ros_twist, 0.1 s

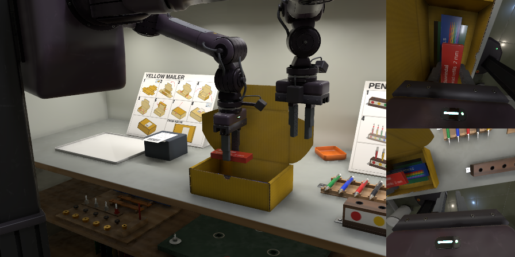R 498 -239 1012, 0 0 -100, 26 -97 0, 24. L 469 -18 913, 0 1 -100, -92 -39 0, 43. Base. Camera -215 -847 1264, 54 80 -25, 82 -57 -5

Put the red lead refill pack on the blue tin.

right_twist: {linear: {x: 0.003, y: -0.003, z: -0.002}, angular: {x: 0.00, y: 0.00, z: 0.00}}
right_gripper: {position: 0.024}
left_twist: {linear: {x: 0.026, y: -0.040, z: -0.008}, angular: {x: -0.01, y: -0.02, z: -0.03}}
left_gripper: {position: 0.033}
cmd_vel: {linear: {x: 0.000, y: 0.000}, angular: {z: 0.00}}
